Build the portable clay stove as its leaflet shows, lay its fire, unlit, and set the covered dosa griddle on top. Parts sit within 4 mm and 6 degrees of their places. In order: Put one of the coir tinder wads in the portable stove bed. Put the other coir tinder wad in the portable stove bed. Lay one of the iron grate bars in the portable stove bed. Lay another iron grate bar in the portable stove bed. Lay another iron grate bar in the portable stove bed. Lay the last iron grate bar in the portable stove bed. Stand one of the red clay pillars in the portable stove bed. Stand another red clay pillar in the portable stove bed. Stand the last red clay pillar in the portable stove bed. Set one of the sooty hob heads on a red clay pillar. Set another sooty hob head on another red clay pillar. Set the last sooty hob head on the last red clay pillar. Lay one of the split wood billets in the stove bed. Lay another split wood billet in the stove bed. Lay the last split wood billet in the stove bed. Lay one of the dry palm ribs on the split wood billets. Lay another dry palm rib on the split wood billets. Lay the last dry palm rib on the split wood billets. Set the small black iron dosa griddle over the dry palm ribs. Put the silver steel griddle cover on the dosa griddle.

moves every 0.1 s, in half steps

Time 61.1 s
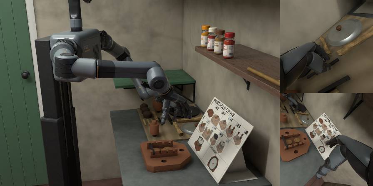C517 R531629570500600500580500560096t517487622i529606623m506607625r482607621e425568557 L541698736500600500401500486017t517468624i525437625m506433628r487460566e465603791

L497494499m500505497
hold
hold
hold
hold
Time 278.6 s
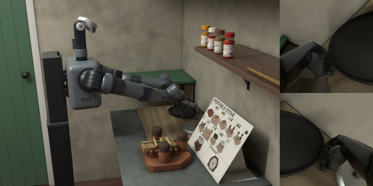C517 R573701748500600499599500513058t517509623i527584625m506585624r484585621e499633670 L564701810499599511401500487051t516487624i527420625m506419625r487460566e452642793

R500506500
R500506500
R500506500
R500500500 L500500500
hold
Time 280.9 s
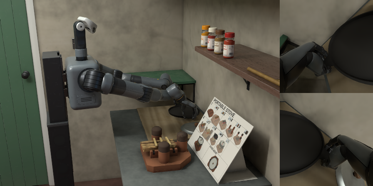C517 R573701748500600499599500513033t517524623i526576625m506571625r486567621e499633670 L564701810499599511401501486030t516475623i526426625m506431624r487460563e452642793

Rt503529490i499482496m500488496
Lr500500497
Rt504529490i499482496m500488496r500498500
Lr500499497
Re491516504
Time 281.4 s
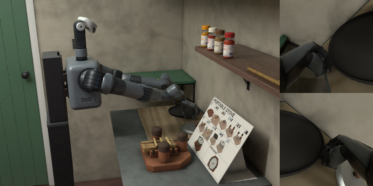C517 R573701748500600499599500513031t516525623i526575625m506570624r486567621e499634670 L564701810499599511401501487030t516475623i526426625m506431624r487459559e452642793

R501498502e481528508
Re479528511 Lr500499499
Re479524511
Re477520515
Re478518517
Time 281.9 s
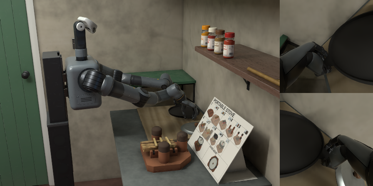C517 R573701748500600499599501513031t516525623i526575625m506570624r486566621e494640673 L564701810499599511401501486030t516475623i526426625m506431624r487458557e452642793

R501490502 L501492497
R499472503 L500474496
R497452495 L499452487
R484436472 L489430464
R475432447 L480426439
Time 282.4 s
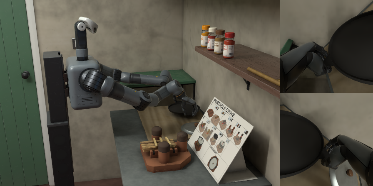C517 R573694745499600499599501513031t516525623i526575625m506570625r486566621e495644668 L563695808498599511401500486030t516475623i526426625m506431624r487458557e449641796

R470442429 L473440422
R469456422 L471456414
R468466421 L471464414
R468468418 L471466414
R466468417 L468468411e496504500
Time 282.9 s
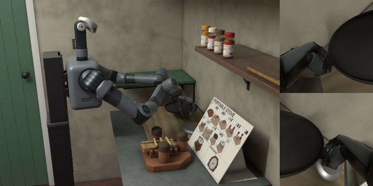C517 R565685724500600499599500513031t516525623i526575625m506570625r486566621e494654644 L556685787498599511401500486030t516475623i526426625m506431624r487458557e444644798

R467470416 L468468411
R467470416t506529490 L468468411
R467470416 L468470411
R468470418 L470470413
R468470418 L468468411
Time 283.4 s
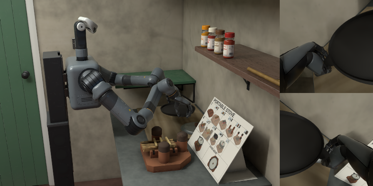C517 R556678699500600499599500513031t516525623i526575625m506570625r486566621e488659624 L547679761499599511401500486030t516475623i526426625m506431624r487458557e444646796

R466470417 L468468411
R466470417 L468468411
R468470418502500499500 L468470411
R468470418 L468470411e528502473
R468470418 L467470412
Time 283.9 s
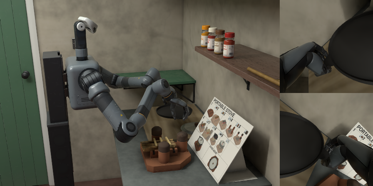C517 R548672676500600500599500513031t516525623i526575625m506570625r486566621e477660606 L539673739499599511401500486030t516475623i526426625m506431624r487458557e449649790

R466470417 L467468412
R466472417 L468470411
R468472418e450484442 L468468411
R468472418 L467470412
R467470416 L467470412
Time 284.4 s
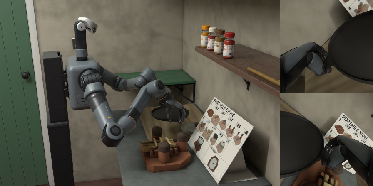C517 R541667656500600500599500513031t516525623i526575625m506570625r486566621e462657590 L531668718499599511401500486030t516475623i526426625m506432624r487458557e457651779

R466470417500498500500 L467470412t506470490r500499499e538494444
R467470419 L467470412e537490443
R467470419 L467470412
R470472424e444512498 L469472420497500499500
R476476437499500498500e465562553 L474474431e529484450
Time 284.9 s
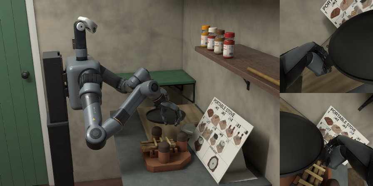C517 R532661631500600500599500514031t516525623i526575625m506570625r486566621e444657583 L522662694498599511401500486030t516475624i526426625m506432624r486457556e465650764

R478478448e494598609 L479476442e532470465
R480480454e515590626 L481480448e533460474
R477482450e523562613 L477480443e535452470
R476484444e521534580 L476478437e535446466
R476492449e504514536 L477488443e528454470
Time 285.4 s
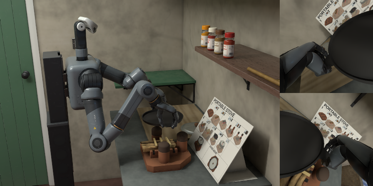C517 R527658617501600500599499514031t516525623i526575625m506570625r486566621e444676610 L517659679499599511401500486030t516476624i526426625m506432624r486457556e474640756

R481504463e484500498 L482500454e519464478
R489510483e478498488 L489508476e513476491
R494510499t507529490 L496510493e507484500
R497504507 L500504500e503492501
R499498506500500500500 L500496500e502496499
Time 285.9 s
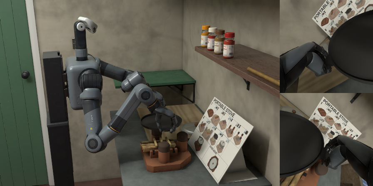C517 R525661613500600500599500514031t517525623i526575625m506570625r486566621e439676610 L516662675498599511401500486030t516476624i526426625m506432624r486457556e477634754

R498494504
hold
hold
hold
hold
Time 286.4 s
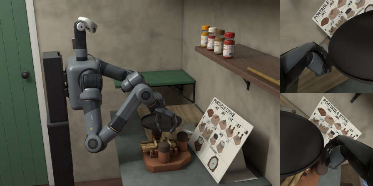C517 R525661612500600500599500514031t517525623i526575625m506570625r486566621e440677610 L516662675498599511401500486030t516476624i526426625m506432624r486457556e477634754

R498494494 L501492487e505488490
R500494481 L503492475e510478479
R503494467 L503490460e516466470
R504494459 L503490450e517462463
R504492455500502500500 L506492446499502498500e515458457
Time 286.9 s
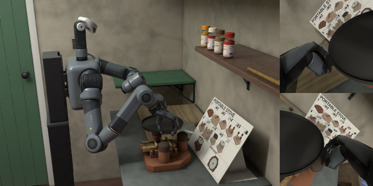C517 R526661605500600500599500514031t517525623i526575625m506570625r486566621e440676608 L517662668498599511401500486030t516476624i526426625m506432624r486457556e480628749

R504494455 L506494446e513454458
R502504463 L504500455e510456465
R501512473 L502510466497502499500e508464471
R500518488 L501516480e505476485
R498520501 L500518493e503488493
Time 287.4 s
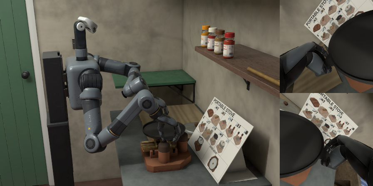C517 R527666595499600500599501513031t517525623i526575625m506570625r486566621e439675607 L518667658498599511401500487030t516476624i526426625m506432624r486457556e482619741

R497516507 L499514498e501498497
R497510507 L499508498e500498500
R499506506 L498504497e501498497
R499502506 L498500497e500504496
R499500506 L499498498e499506498
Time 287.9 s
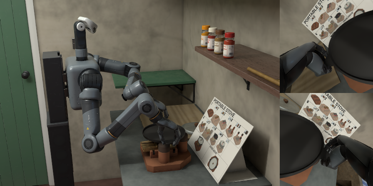C517 R527670595499600500599501513031t517525623i526575625m506570625r486566621e436676608 L518670658498599511401500487030t516476624i526426625m506432624r486457556e482619741

R498500504 L499498498e500500500
R498500504 L497500499
R499498503 L499498498
R499498503 L499498498500500500500
hold
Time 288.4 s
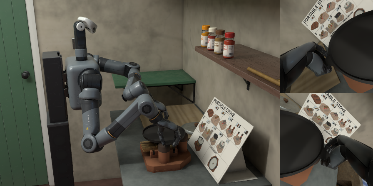C517 R527670595500600500599500513031t517525623i526575625m506570625r486566621e436676609 L518671658499599511401500487030t516475624i526426625m506432624r486457556e482619741

hold
Rt503515496i499491498m500494498 Lt503484496i499509498m500507497
Rt499500500i500499500m500499500 Lt500499500i500501500m500501500
Rt500499500i500501500m500501500r500501500 Lt500501500i500499500m500499500
Rt500499500i500502500m500502500r500502500 Lt500501500i500499500m500499500
Rt501499500i500502500m500502500r500503500 Lt500501500i500498500m500498500
Rt501498500i500502500m500503500r500504500 Lt500502500i500498500m500498500
Rt501490500i501507500m500507500r499511500 Lt501510500i501492500m500491500r500502504
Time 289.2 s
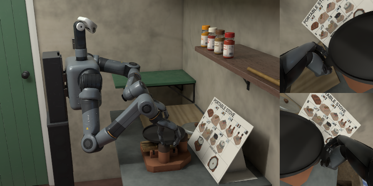C517 R527670596500600500599500513037t517522624i526578625m506573625r486568621e436676609 L518671658499599511401500487036t516478624i526423625m506429625r486457556e482619741

Rt500492500r499510500 Lt501508500m500492500r500501505
Rt500495500i500503500 Lt501505500i500496500m500495500r500501505
Ri500498500 Li500502500r500501505
Ri500496500 Li500504500r500501505
Ri500496500 Li500504500r500501504
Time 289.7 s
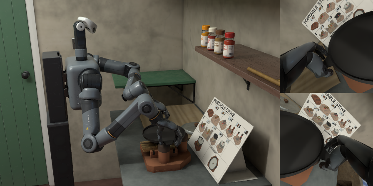C517 R527670596500600500599500513050t517514624i527582625m506579625r485579621e436676609 L518671658499599511401500487050t517486624i527418625m506421625r487459563e482619741

Lt500499500
hold
R498492501 L500488500
R498482501 L500470500e503484501
R500466500 L513468513500502500500e507462515
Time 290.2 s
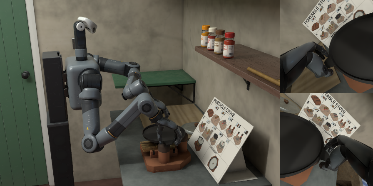C517 R527668596500600500599500513049t517514624i526579625m506579625r485579621e437676608 L518668658499599511401500487048t517486624i526421625m506421625r487460566e482618741

R500450500 L539480534499504498500e507462536
R501436502e534482468 L563498552497508499500e503482553
R501426502e526466445 L574516562496510500500e498504559
R500426493500498500500e518454429 L575526564496512500500e492520558
R499430477500492500500e512446423 L575528564496512500500
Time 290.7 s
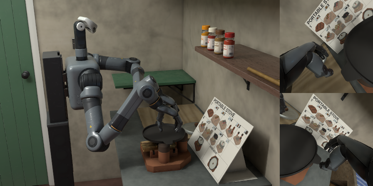C517 R527651595500600499599500514049t517514624i526579625m506579625r485579621e444669596 L534669671499600508400500495048t517486624i526421625m506421625r487460566e482615754

R502442463501484502500e504442428 L574528562494514499500
R504456455503476501500e495440437 L577530564496514498500
R504466455502474499500e489444445 L577528564494514499500
R503470457500474500500e492450455 L576528565494514499500
R504470459500474500500e496450460 L575528564494514499500
